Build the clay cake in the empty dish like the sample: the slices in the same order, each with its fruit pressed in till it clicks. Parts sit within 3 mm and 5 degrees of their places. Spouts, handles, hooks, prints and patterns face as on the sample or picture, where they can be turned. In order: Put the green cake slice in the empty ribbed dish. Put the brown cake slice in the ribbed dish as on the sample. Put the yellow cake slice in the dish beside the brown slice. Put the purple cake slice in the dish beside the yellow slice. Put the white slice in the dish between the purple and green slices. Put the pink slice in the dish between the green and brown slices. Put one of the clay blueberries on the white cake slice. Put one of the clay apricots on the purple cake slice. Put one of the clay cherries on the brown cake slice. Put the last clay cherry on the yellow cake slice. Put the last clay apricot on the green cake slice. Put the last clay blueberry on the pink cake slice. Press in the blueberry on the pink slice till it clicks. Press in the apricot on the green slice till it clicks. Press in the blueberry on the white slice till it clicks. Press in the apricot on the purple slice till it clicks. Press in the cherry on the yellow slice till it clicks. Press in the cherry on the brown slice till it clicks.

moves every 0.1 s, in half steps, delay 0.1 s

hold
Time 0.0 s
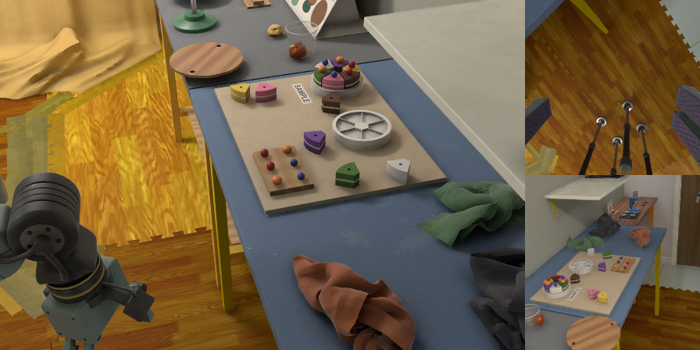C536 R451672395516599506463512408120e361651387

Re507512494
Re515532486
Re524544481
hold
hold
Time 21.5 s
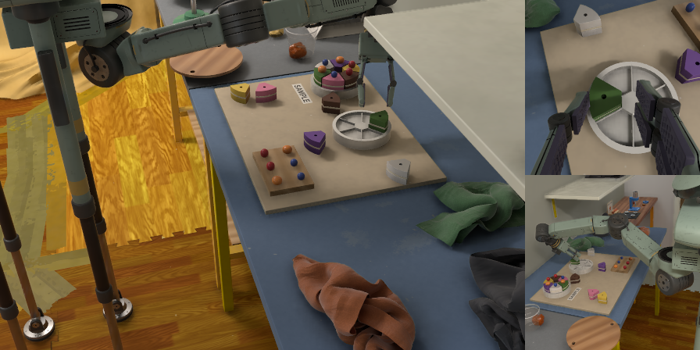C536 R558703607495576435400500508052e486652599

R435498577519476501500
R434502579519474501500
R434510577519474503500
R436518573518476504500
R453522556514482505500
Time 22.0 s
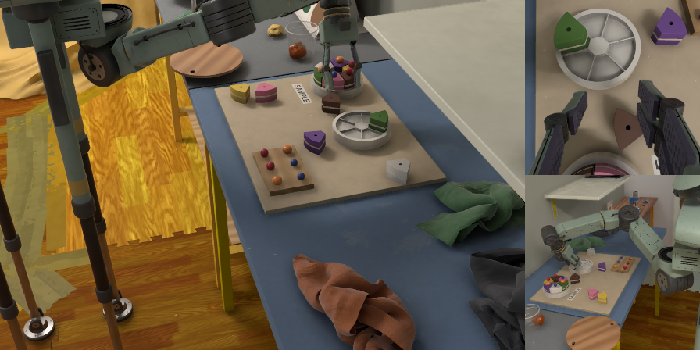C536 R541703627509585448401501484055e479645590

R468522537511488503500
R485514521
hold
R501500502501500502500
hold
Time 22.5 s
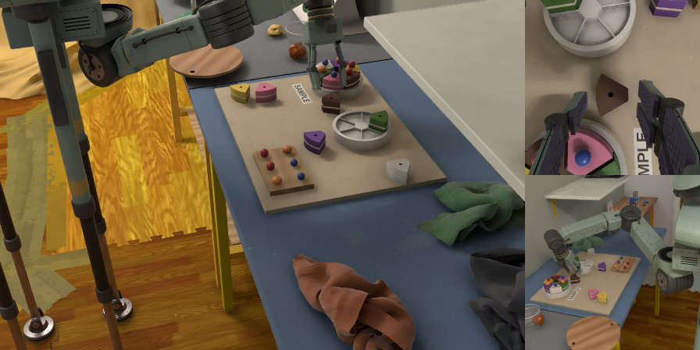C536 R535707634511588454403501477055e478646587

R500504500
R501518498
R504532493
R504536493
R503532495
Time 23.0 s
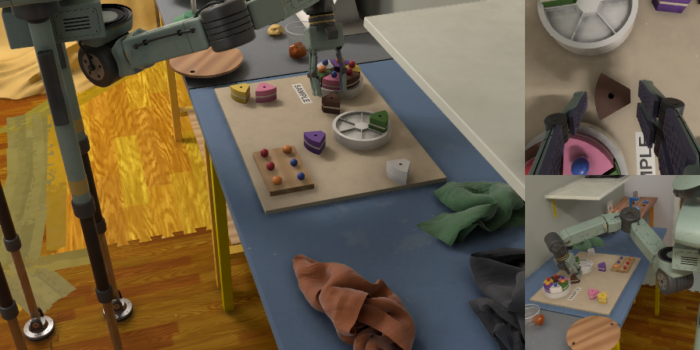C536 R535711633511588454403500477055e478648587

R499522496
R499512498
hold
hold
R500500500500500500479
hold
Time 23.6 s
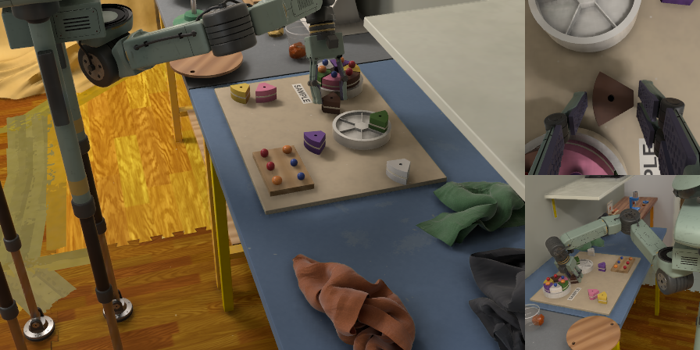C536 R536716633511588454403500477055e479650586

hold
hold
hold
hold
hold
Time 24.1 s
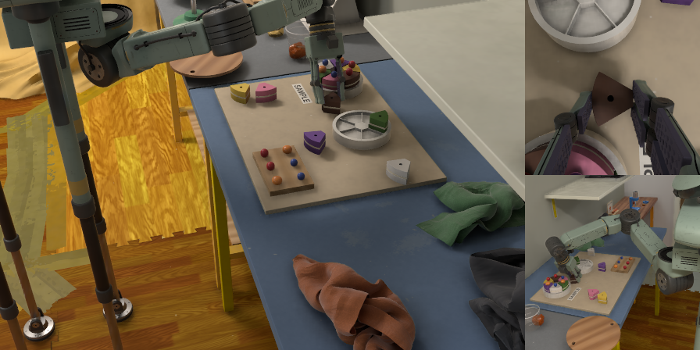C536 R535716633511588454403500477042e479650586

hold
R500480500
R501458498500496500500
R502436493500486500500
R503428489500476500500
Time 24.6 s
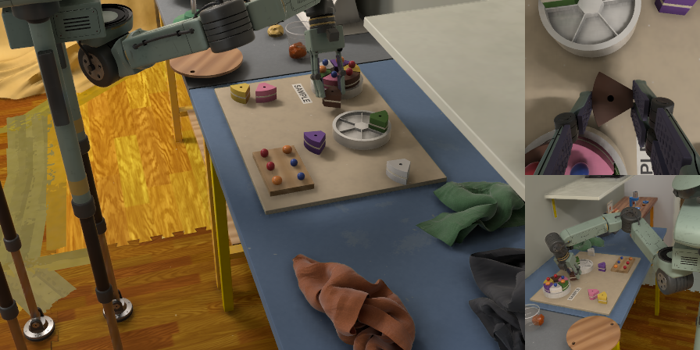C536 R536710632512588455403500474042e478648586

R505440486500468500500
R506462484500464500500
R508484483500464500500e479502466
R508494483500462500500e485526458
R506500484500462500500e488540456
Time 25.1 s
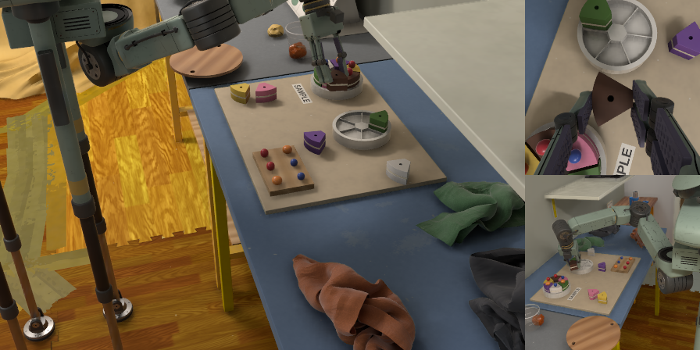C536 R537698628526588461416500445042e471642579

R506502482500464500500e483530459
R508500481500464500500e478518462
R508500481500462500500
R508500483500464500500
R508500483500464500500
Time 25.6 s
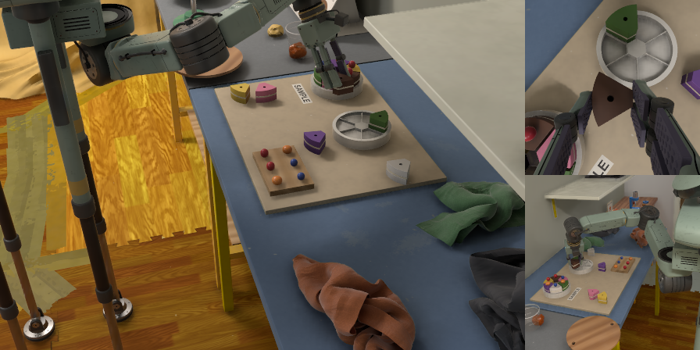C536 R539698624538588472441500419042e465649568

R506500484500464500500
R508502481500462500500
R509500481500462500500
R508500483500464500500
R508500483500464500500
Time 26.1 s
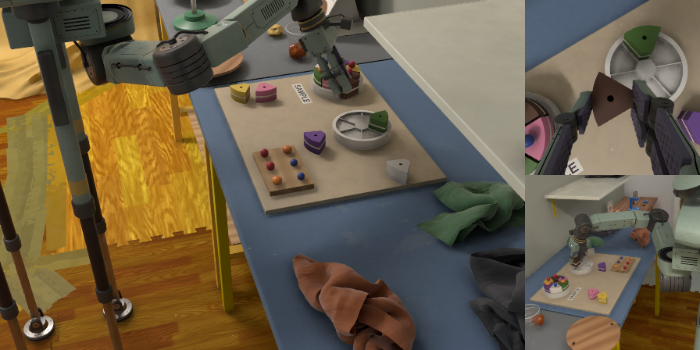C536 R541698619545588487472500404042e457655558

R508500481500464500500
R508500481500462500500
R508500483502462499500
R509500481500464500500
R509500481500464500500
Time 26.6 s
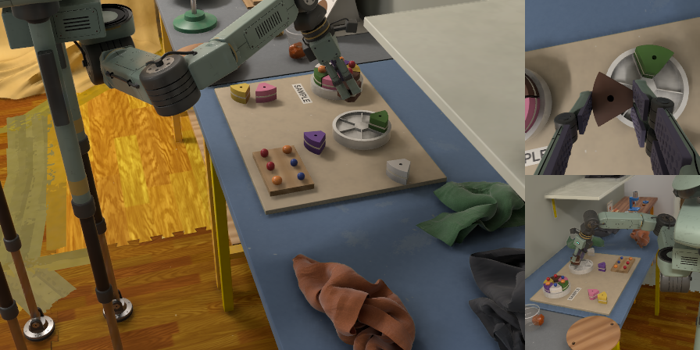C536 R544698614547588504507500400042e451662552

R510502483500462500500
R510504485500464500500
R507504488500472500500
R504504491500484500500
R501502496500492500500
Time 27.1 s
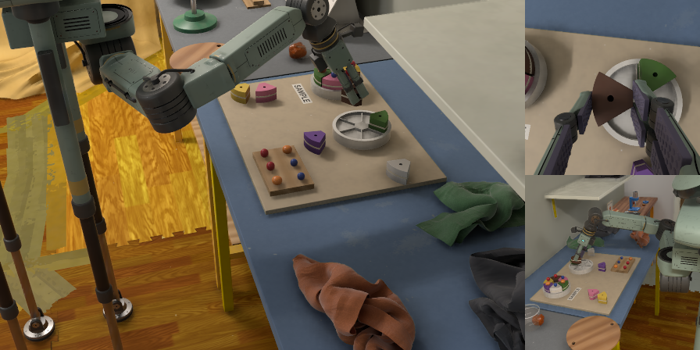C536 R546699610543588517537500407042e449669549

hold
R500500500
hold
R500502500
R499508498
R498514499
R498528499
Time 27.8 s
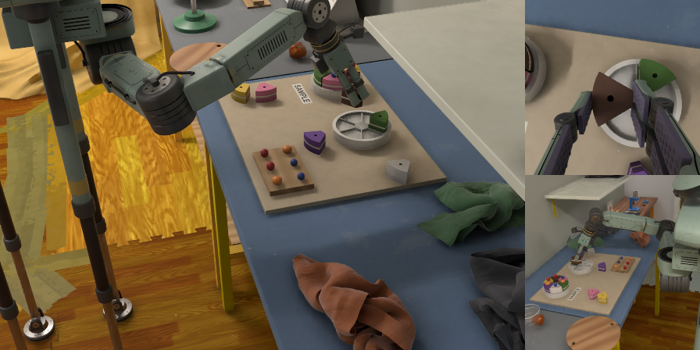C536 R546700609543588518539500408042e449671548

R500538500
R500538500500498500500
R500532500
R500522500
R500516500
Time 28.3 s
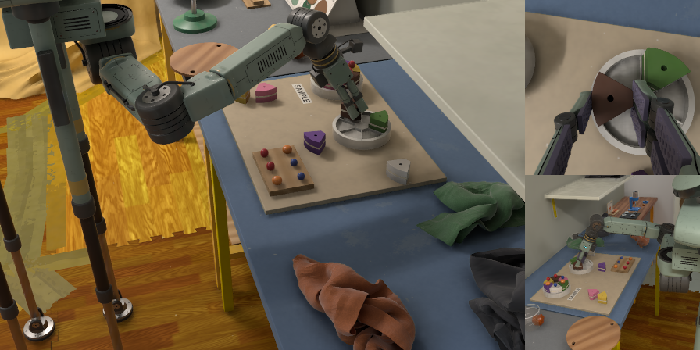C536 R546709609543588519540500408042e448675547

hold
R499504498
hold
hold
R500500500500500500510
